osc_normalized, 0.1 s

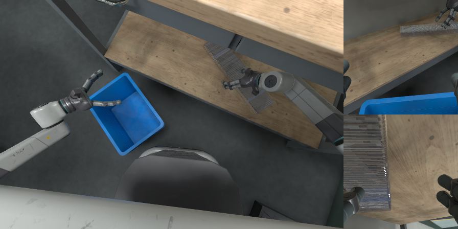R 631 -235 348, 38 42 -83, -70 72 4, 95, tips 0 -57 146, 12 56 147, -12 55 147. L 485 327 489, 61 -70 -38, -78 -61 -14, 126, tips 0 75 145, 12 -74 147, -12 -74 147. Camera 308 8 1096, 14 6 -99, 10 -99 -5

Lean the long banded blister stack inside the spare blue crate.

[0.002, -0.017, 0.000, -0.001, 0.016, -0.015, -1.00, 0.000, -0.035, 0.001, 0.000, 0.025, 0.001, 0.000, 0.029, 0.001, 0.000, 0.000, 0.000, 0.000, 0.000, 0.000, -1.00, 0.000, 0.000, 0.000, 0.000, 0.000, 0.000, 0.000, 0.000, 0.000]
